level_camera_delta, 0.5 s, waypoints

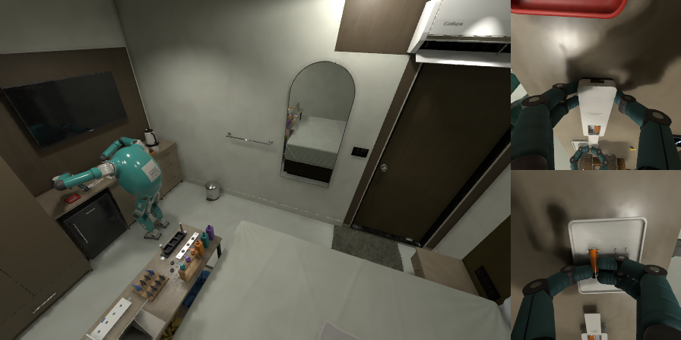R -1638 1408 1863, 0 100 0, 93 0 -37, 5, tips 0 -12 129, 12 9 130, -12 9 130. L -1750 1394 1605, 12 96 27, -93 1 37, 44, tips 0 32 145, 12 -30 146, -12 -29 146. Base. Camera 1414, 1 57 82, 100 -2 0

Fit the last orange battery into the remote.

R496469492500512500495t500503498i500498499m500498499 L500500500500500500485t500477494i500518495m500519494 B500500500
